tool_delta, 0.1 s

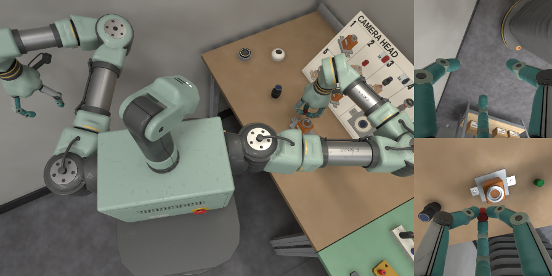R 360 840 466, 0 100 1, -36 1 -93, 13, tips 0 -15 146, 12 7 147, -12 7 146. L -492 702 419, 0 100 0, 99 1 -12, 81, tips 0 49 146, 42 -24 146, -42 -24 146. Base. Camera 1781, 0 92 39, 100 0 0

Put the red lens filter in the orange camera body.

R529516498499501485487t500510495i488492493m512493493 L500500500500500500501t500500500i500500500m500500500 B500500500
